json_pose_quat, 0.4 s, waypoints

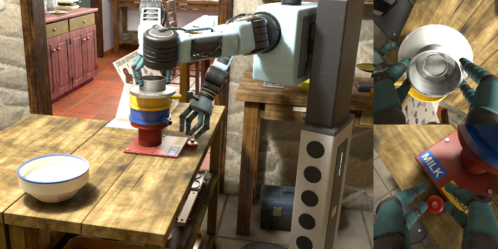R 343 120 60, 13 53 -84, 97 -24 1, 28, tips 18 -23 131, 19 22 131, -19 22 131, -19 -22 131. L 405 259 266, -1 0 -100, 55 83 -1, 73, tips 20 43 131, 19 -46 131, -19 -46 131, -19 44 131. Base. Camera -511 1436 631, 52 -79 -33, -83 -56 2
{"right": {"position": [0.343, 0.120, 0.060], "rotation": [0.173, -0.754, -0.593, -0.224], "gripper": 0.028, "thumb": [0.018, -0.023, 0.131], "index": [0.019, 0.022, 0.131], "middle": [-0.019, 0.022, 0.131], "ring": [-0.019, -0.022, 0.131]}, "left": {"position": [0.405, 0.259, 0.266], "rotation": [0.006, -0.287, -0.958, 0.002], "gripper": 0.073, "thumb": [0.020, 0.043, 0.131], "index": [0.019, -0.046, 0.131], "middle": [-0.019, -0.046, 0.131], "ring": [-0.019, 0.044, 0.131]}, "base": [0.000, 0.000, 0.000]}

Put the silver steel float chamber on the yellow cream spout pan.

{"right": {"thumb": [0.019, -0.023, 0.131]}, "left": {"position": [0.463, 0.198, 0.255], "rotation": [0.002, -0.287, -0.958, 0.002], "gripper": 0.058, "thumb": [0.019, 0.024, 0.129], "index": [0.019, -0.015, 0.128], "middle": [-0.019, -0.017, 0.128], "ring": [-0.019, 0.014, 0.127]}}
